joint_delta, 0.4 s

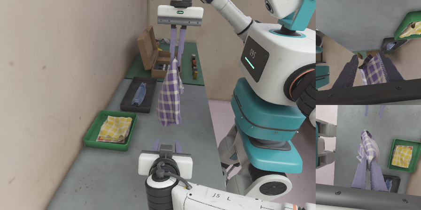R joints 126 6 -93 77 126 -94 -17, 406 45 393, 0 9 -100, 100 0 0, 11. L joints 100 76 -123 99 -21 60 80, 405 221 176, 0 -88 -47, 100 2 -3, 53. Torso joints 388. Base. Camera 408 623 624, 7 -81 -58, -99 -12 4

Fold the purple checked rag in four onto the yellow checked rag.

R500500500500500500500495 L531535522571516492598500 B500500500
